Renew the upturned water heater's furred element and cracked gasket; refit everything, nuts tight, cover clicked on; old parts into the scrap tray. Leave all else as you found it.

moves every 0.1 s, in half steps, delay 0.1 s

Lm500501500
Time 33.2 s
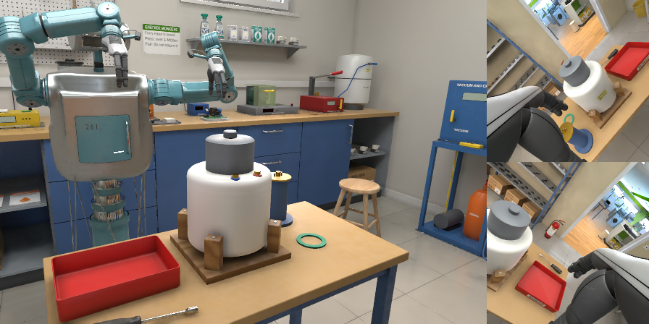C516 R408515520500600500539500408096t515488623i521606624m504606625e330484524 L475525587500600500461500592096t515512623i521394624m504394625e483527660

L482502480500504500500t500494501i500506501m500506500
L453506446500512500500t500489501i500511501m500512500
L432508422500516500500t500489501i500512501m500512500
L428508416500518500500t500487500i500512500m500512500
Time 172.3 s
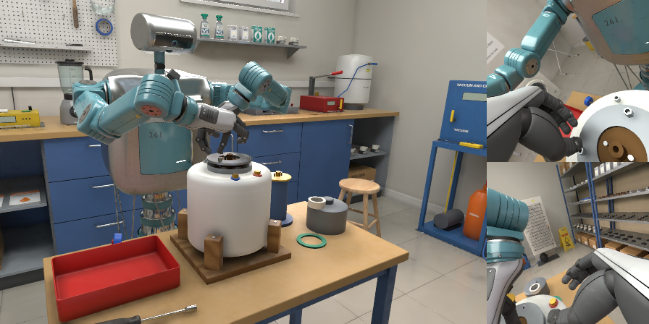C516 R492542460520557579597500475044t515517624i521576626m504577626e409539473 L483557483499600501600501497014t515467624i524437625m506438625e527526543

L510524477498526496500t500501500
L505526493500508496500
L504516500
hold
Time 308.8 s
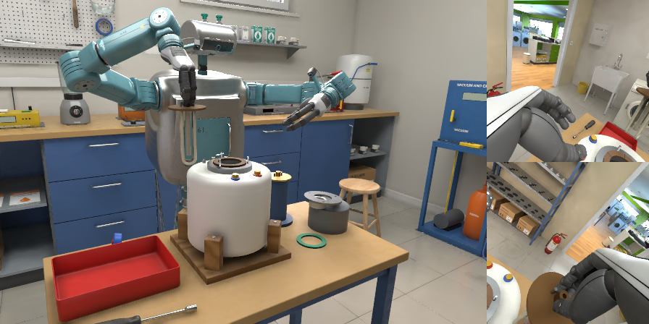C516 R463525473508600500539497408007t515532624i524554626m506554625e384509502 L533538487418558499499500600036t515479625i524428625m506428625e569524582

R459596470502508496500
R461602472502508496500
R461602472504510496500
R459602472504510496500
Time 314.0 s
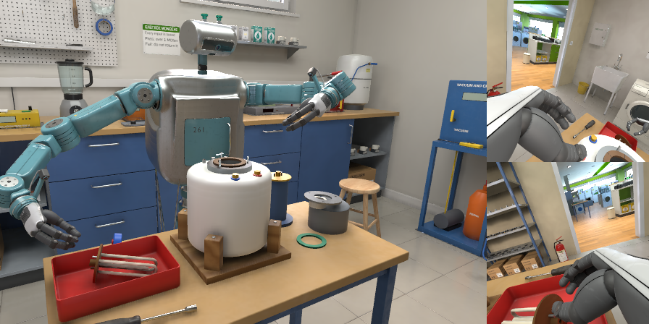C516 R397607446583553516519500402024t515528624i524568625m506567625e354558529 L533538487418558499499500600036t515479625i524428625m506428625e569524582

Rt500498501i500502501m500499500
Rt500491502i499511502m499491494
Rt499477502i497525502m499479477
Rt500471500i494530499m499478461
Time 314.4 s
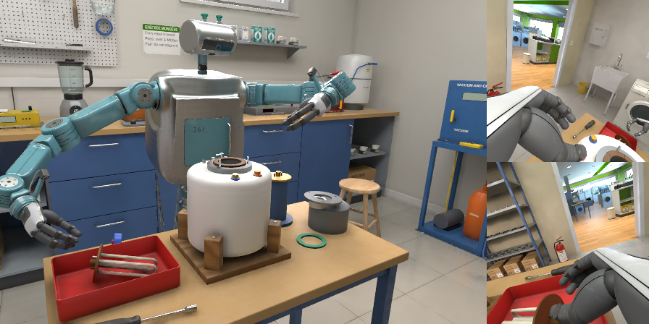C516 R397607446583553516519500402031t515522626i524574627m506562622e354559529 L533538487418558499499500600036t515479625i524428625m506428625e569524582

Rt500471497i495527496m501486458
Rt501480496i494516496m501496472
hold
Rt500495499m500500495
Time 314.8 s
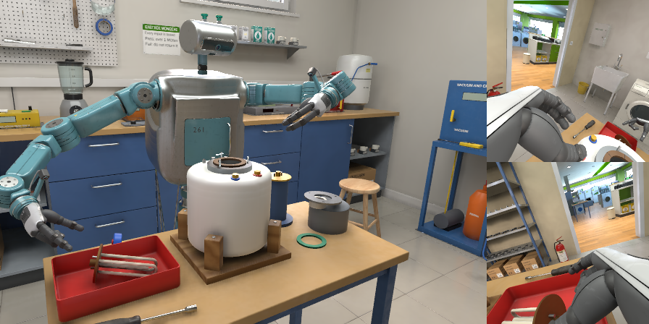C516 R397607446583553516519500402069t515491624i517605624m506544577e354559529 L533538487418558499499500600036t515479625i524428625m506428625e569524582

hold
hold
R534480519495486511500t500511502i500495502e485486509
R570458538488474521500t500516501i500489502e473470513
R587448546484468526500t500515500i500489502
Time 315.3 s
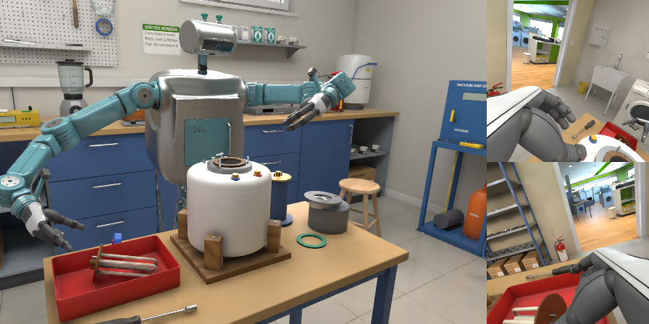C516 R399606448581555518522499402070t515489623i515605624m506544574e353558529 L532538487418558499499500600036t515479625i524428625m506428625e569524582

R587450548486466525500t500511495i500488500
R585452548486464525500t500510489i500490493
R585450548486466523500t501511483i500490489
R587450548486466523500t501509487i501489483
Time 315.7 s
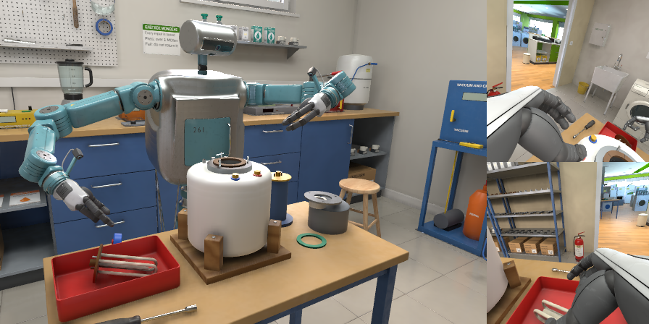C516 R417596458563572529546496411043t515508620i516589625m506544574e349547529 L533538487418558499499500600036t515479625i524428625m506428625e569524582

R587450548486466523500t501510491i501490487
R587450548484466522500t501511497i501490493
R585452548482466520500t501507499i501491498
R585452550478466518500t500503500i500495500
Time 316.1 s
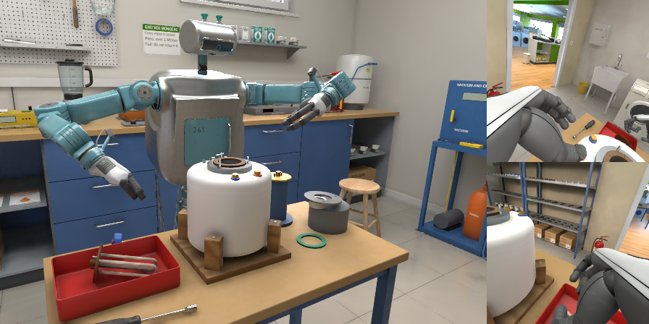C516 R435586468541585534567498425024t517520607i517575608m506544574e352545524 L533538487418558499499500600036t515479625i524428625m506428625e569524582

R587452550477468516500i500496500
R585452550475468514500
R585452550475466512500
R585452552475466512500t500500499i500498499
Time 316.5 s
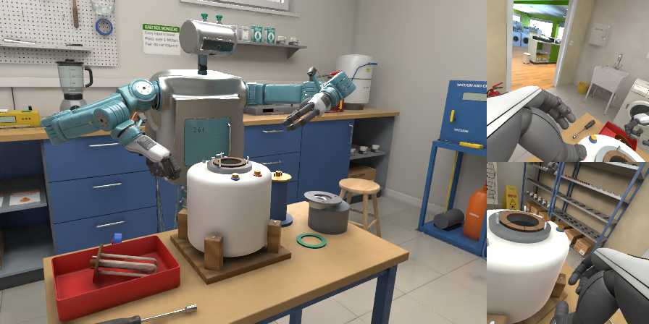C516 R453576478522594527583497444018t517524607i517569608m506544574e363551515 L533538487418558499499500600036t515479625i524428625m506428625e569524582

R585452552475466512500t500505498i501493497m501500498
R586454554473466513500t500500499i500499500m501500500
R583456552475466512500t501505499i501495499m500500499
R571472545479472510500t500499501i499504501m500500502
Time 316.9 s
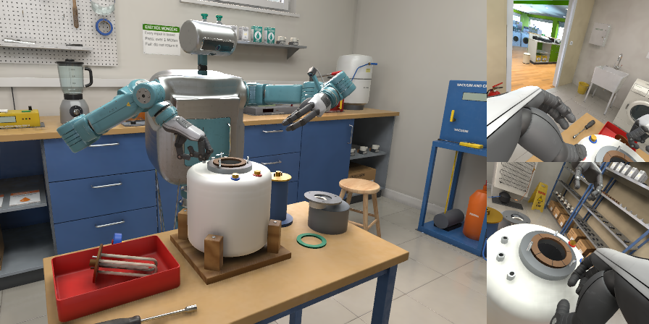C516 R470567488507599512594497467013t517526605i518565606m506544573e382552505 L533538487418558499499500600036t515479625i524428625m506428625e569524582

R556490535483478508500
R532498521490486503500m500500501
R511500507
R500500500500500500500
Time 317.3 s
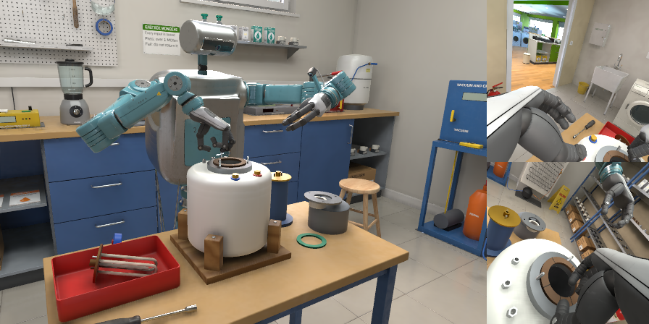C516 R482563495500600500599500483015t517526606i517568607m506544574e396551500 L533538487418558499499500600036t515479625i524428625m506428625e569524582

hold
hold
R500524500
R498546500
R498546500
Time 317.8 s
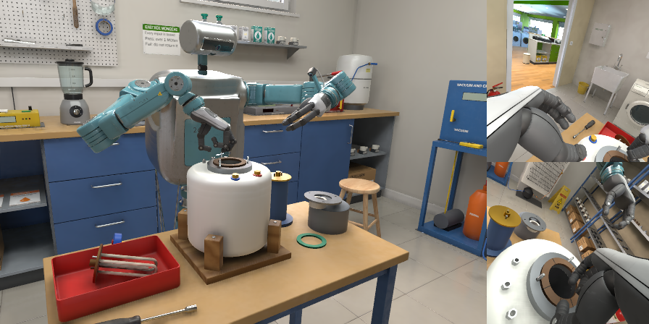C516 R482564495500600500599500483016t517525606i517569607m506544574e396551500 L533538487418558499499500600036t515479625i524428625m506428625e569524582

R500532498
R500518500
hold
hold
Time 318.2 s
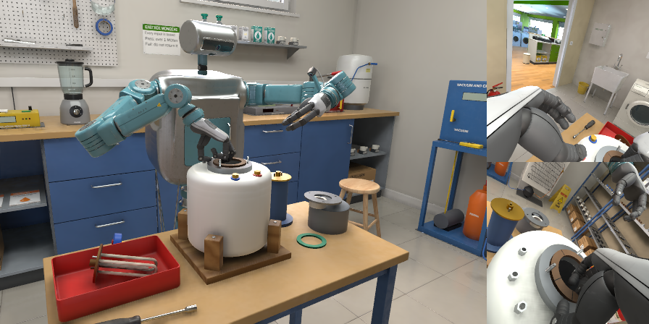C516 R482571495500600500599500483016t517525606i517569607m506544574e394555502 L532538487418558499499500600036t515479625i524428625m506428625e569524582

Rt501502501i500498500
Rt501504501i501496500
Ri501496500
Ri501496501
Ri500496501
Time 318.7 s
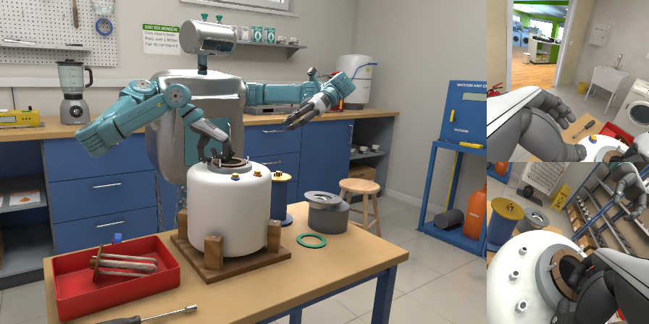C516 R482571495500600500599500483012t517527606i518566607m506544574e394555502 L532538487418558499499500600036t515479625i524428625m506428625e569524582

Rt500502501i500495501
Rt500502501i500495500
Rt500503501i500494500
Rt501504501i501494500
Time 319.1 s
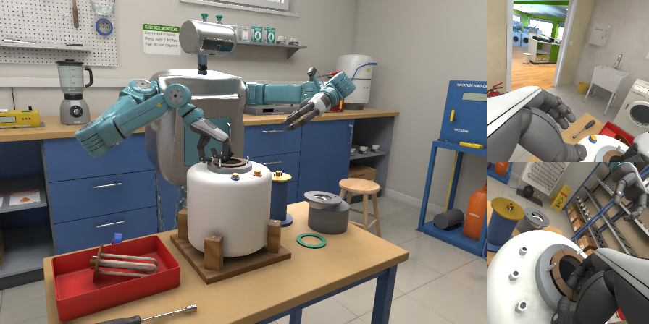C516 R482571495500600500599500483007t517530606i518561609m506543574e394555502 L532538487418558499499500600036t515479625i524428625m506428625e569524582

Ri501494500
Rt500504501i500499499
Rt500499500i500497498
Rt501501499i501495496m500500498
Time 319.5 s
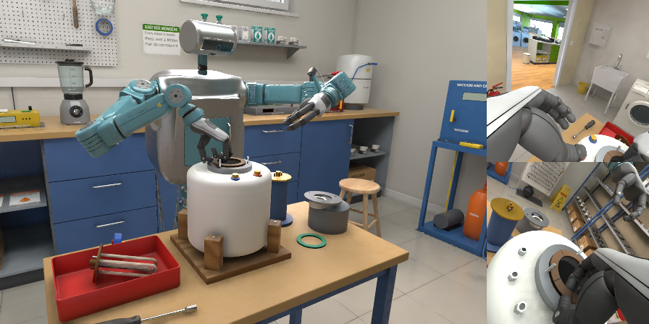C516 R482571495500600500599500483002t517533606i518558609m506543574e394555502 L533538487418558499499500600036t515479625i524428625m506428625e569524582

Rt501502499i502493496m500500497
R500504500m500500497
R498496500t500503500i501493497m500500497
R500486502m500500497
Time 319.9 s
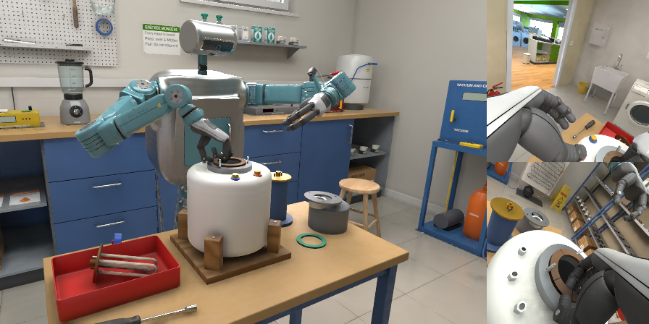C516 R482571495500600500599500483001t518534605i519557609m506544571e394555502 L533538487418558499499500600036t515479625i524428625m506428625e569524582

R500474500t500502499m500500497
R498464500t500504498i501493496m500500497
R498462500
R500464500i501493497m500500497
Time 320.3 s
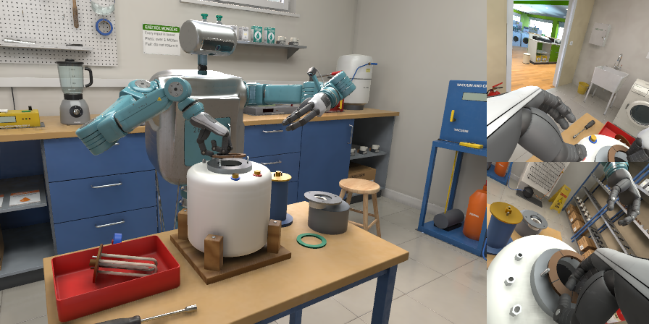C516 R482566495500600500599500483001t518534606i518556609m506544568e395553501 L532538487418558499499500600036t515479625i524428625m506428625e569524582

R500478502
R500492500m500500497
hold
hold
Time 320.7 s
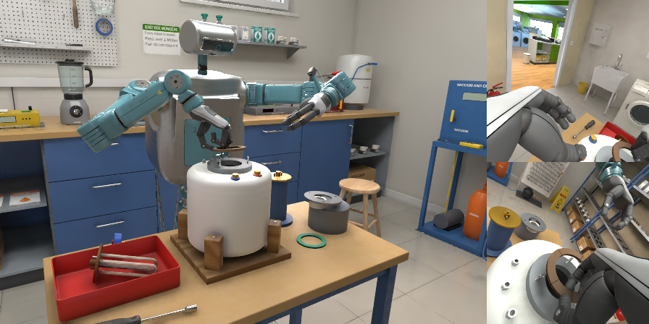C516 R482562495500600500599500483001t518534606i518556609m506544565e397550500 L533538487418558499499500600036t515479625i524428625m506428625e569524582

Rm500501499
R483504486500502500500 L498474500
R450510459500506500500 L496430500e489458495
R422514437500508500500 L494394499e479438490
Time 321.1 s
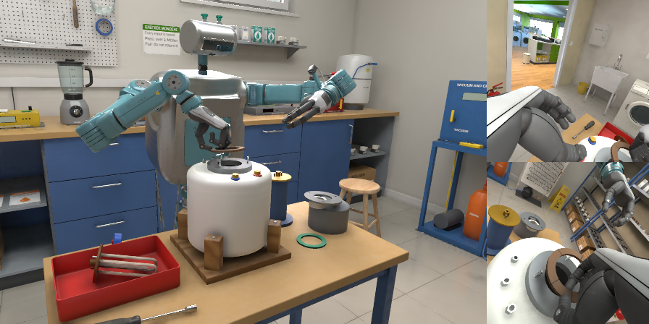C516 R480563493500600500598500482001t517534606i518556609m506544563e395550500 L533534487418557499499500600036t515479625i524428625m506428625e569523582

R413516432500508500500 L492384499e470436485
R415518432500508500500 L494386499e462440482
R417516430500510500500e430486525 L496386500e454436476
R417520432500510500500 L494410501
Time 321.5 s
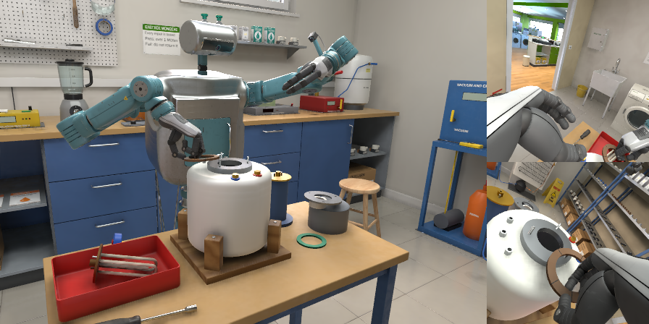C516 R461566479500600500597500476001t517534606i518556609m506545563e380550505 L531510487418558499499500600036t515479625i524428625m506428625e563510579

R418526436498510500500 L494454501
R424538439500508500500
R430546440500508500500
R432556444500510500500
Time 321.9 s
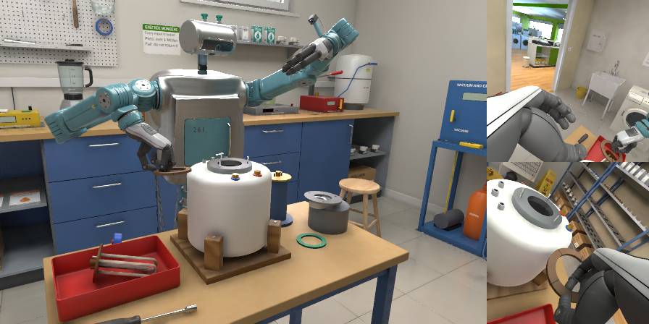C516 R444573465500600500595500470001t517534606i518556609m506545563e368547510 L531501487418558499499500600036t515479625i524428625m506428625e557503576

R435566450498510502500
R441574451498510502500
R443580453500508500500
R443582453500508500500
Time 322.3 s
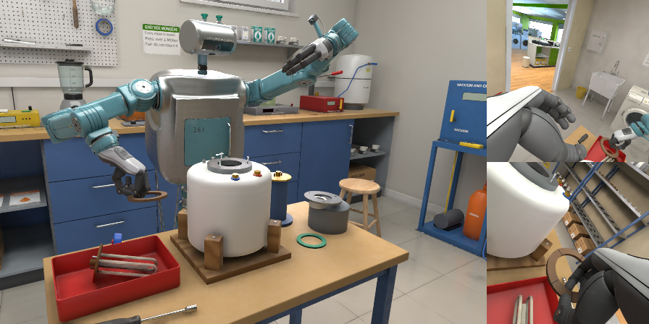C516 R431587455500600500593500463001t517534606i518556609m506545563e362548515 L530501487418558499499500600036t515479625i524428625m506428625e557503576

R443582453500510500500
R443580453498510500500
R443580455498510500500
R443580455498508502500
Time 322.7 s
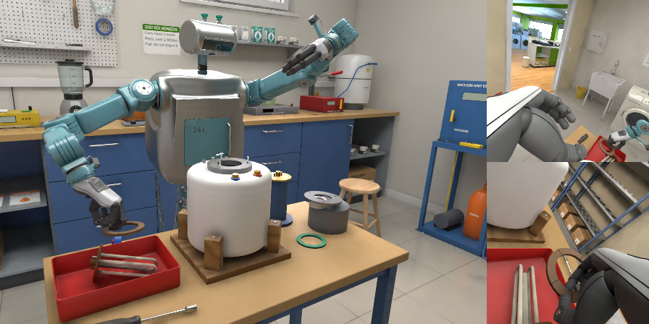C516 R418604445500600500591500457001t517534606i518556609m506545563e363553516 L531501487418558499499500600036t515479625i524428625m506428625e557503576

R443582453500508502500
R450580457500508500500
R461576466498508500500
R474570478
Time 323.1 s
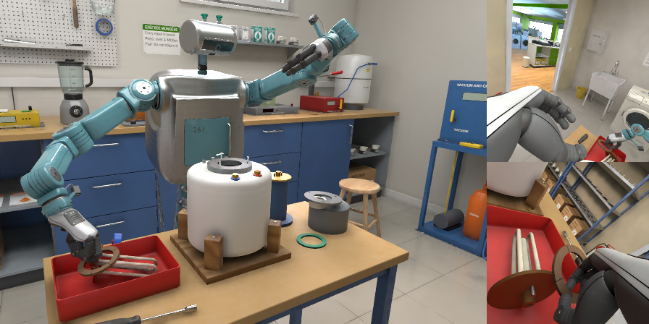C516 R407621436501600501588500452001t517534606i518556609m506545563e370560514 L531502487418558499499500600036t515479625i524428625m506428625e557503576

R487568491
R498564496
R502564498
R502548500t500503498i501497499
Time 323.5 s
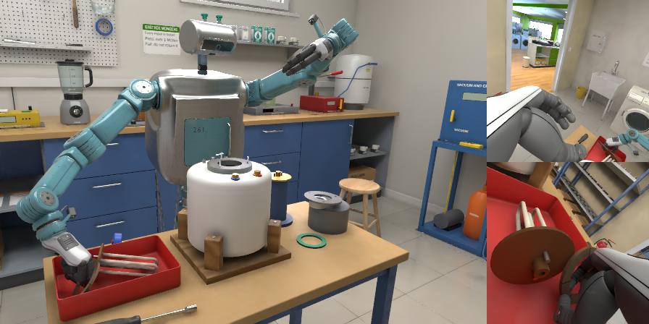C516 R404635434500600500587500451002t518533607i518556609m506545563e381564511 L530501487418558499499500600036t515479625i524428625m506428625e557503576

R502526502500500502500t499500500i500500501
Rt500498501i500502501
Ri499503501
Rt500496501i499504501
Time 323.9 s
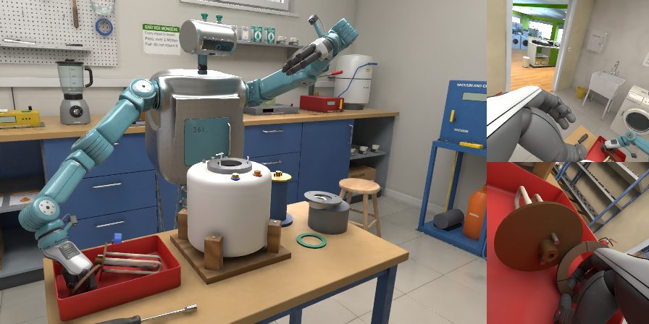C516 R404640435500600500587500451002t517533607i519555608m506545563e387565508 L530501487418558499499500600036t515479625i524428625m506428625e557503576

Rt500496500i499505501 L500500500
Rt500490500i498514500m500499504
Rt500488501i498517500m500500506
Rt499489501i498516499m500500506
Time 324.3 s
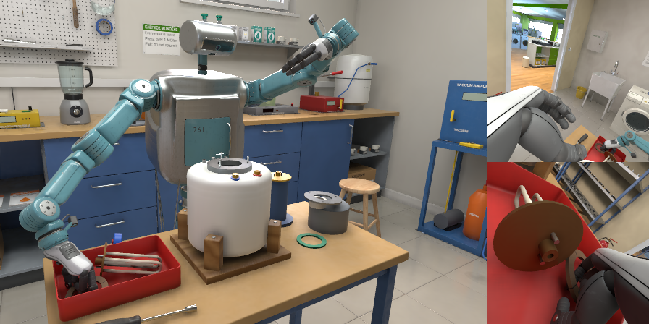C516 R404640434500600500587500451012t517526607i518562607m506544565e387565508 L530501487418558499499500600036t515479625i524428625m506428625e557503576

Rt499493499i498511499m500500506
R500486500t500499500i500503500m500499506
R500458498i500499500
R500436500t500505500i501494500m499500500
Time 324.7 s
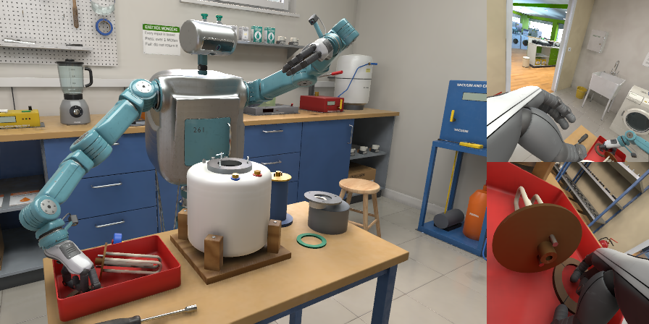C516 R404638434500600500587500451025t517519606i516575607m506543573e386565509 L531502487418558499499500600036t515479625i524428625m506428625e557503576

R500428502t500506499i501493499m500500497e441476512
R513424507506500497500t500505500i500497501m500500501
R534412515513500493500t500500499i500500501m500500502
R550404521517500488500t500501499i500499500m500501500
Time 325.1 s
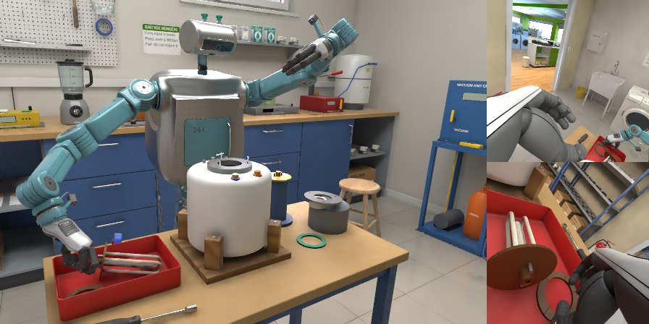C516 R406622435501600502587501451016t517525606i517569607m506543573e374561512 L530501487418558499499500600036t515479625i524428625m506428625e557503576

R554402523519500488500t500501500i500499500m500500501
R554404523519500490500t500499500i500498499m501500500
R554402523519500490500t500500501i500500501m500500501
R552402523521500488500
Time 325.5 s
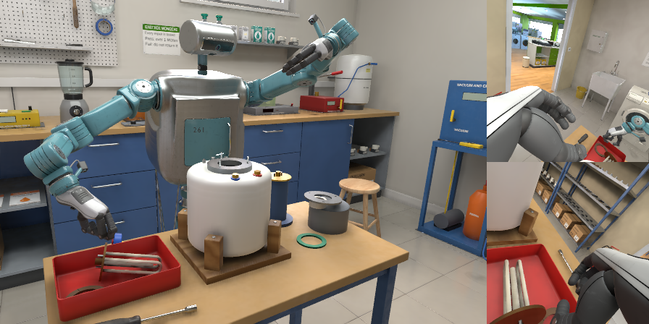C516 R418602440508599515587500451016t517525606i517568607m507543574e372555511 L530501487418558499499500600036t515479625i524428625m506428625e557503576

R552404523521500488500
R554404523519500488500
R554404523519500490500e522470480
R554404523521500490500
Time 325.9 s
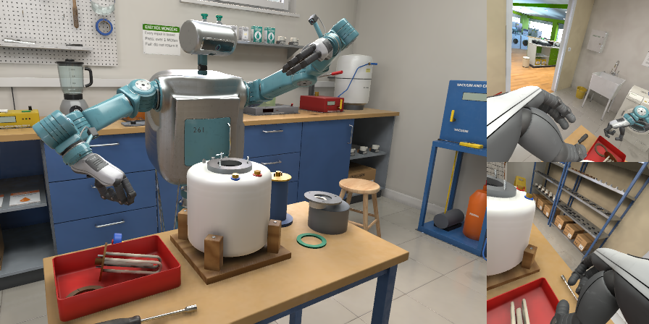C516 R430581446516594529587500451016t517525606i517569608m506544574e375550507 L530501487418558499499500600036t515479625i524428625m506428625e557503576

R554404523521500488500
R554406523519500488500
R554406523519498490500
R555404525519498490500
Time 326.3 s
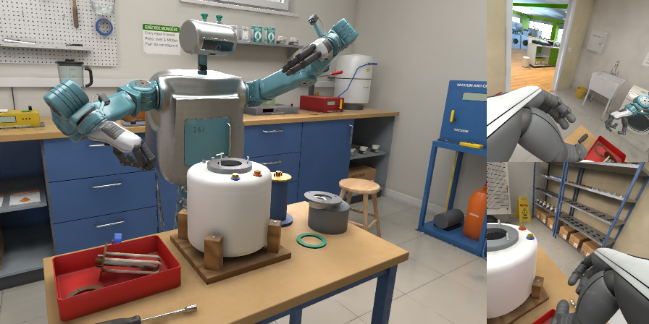C516 R442560451523588542587500451016t517525606i517569608m506544574e381544503 L530501487418558499499500600036t515479625i524428625m506428625e557503576

R555404525519500488500
R554404523519502488500
R554406523519500490500
R555406525519500490500
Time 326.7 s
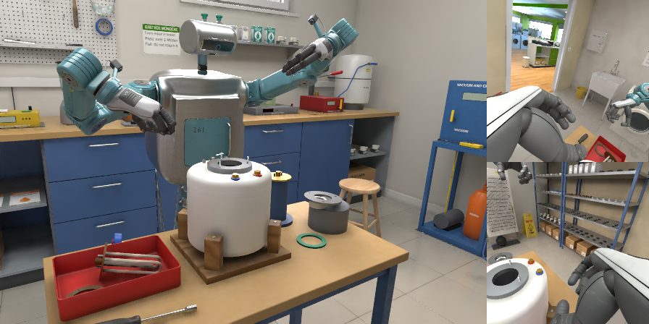C516 R453540456530579553587500451016t517525606i517569608m506544574e390537498 L530501487418558499499500600036t515479625i524428625m506428625e557503576

R555406525519500490500
R554404523519500488500
R554406523519500488500
R555406525519500490500e546442502
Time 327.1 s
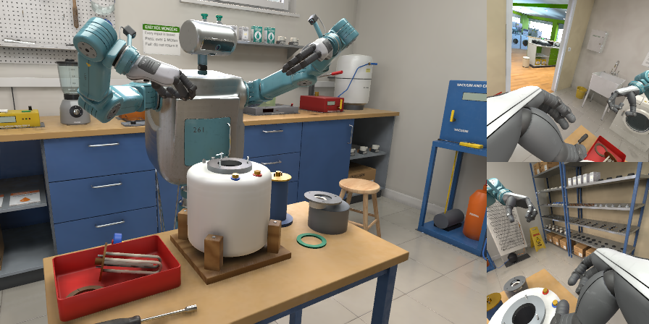C516 R465519461536568564587500451016t517525606i517569608m506544574e401528496 L530501487418558499499500600036t515479625i524428625m506428625e557503576

R555406525519500490500
R542426520515500491500
R521464510
R504492502
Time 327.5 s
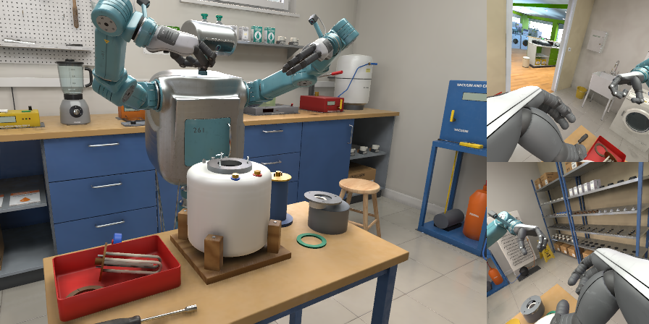C516 R475502466540558571587500451016t517525606i517569608m506544574e411516497 L531501487418558499499500600036t515479625i524428625m506428625e557503576

R500500498
hold
hold
hold
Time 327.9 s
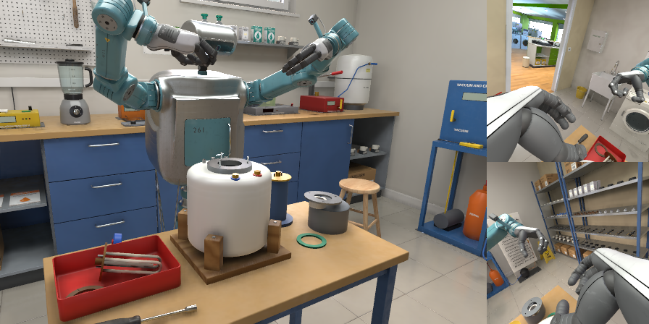C516 R476501466540558571587500451016t517525606i517569608m506544574e412515497 L530501487418558499499500600036t515479625i524428625m506428625e557503576

hold
L500500498
hold
L500500498
hold
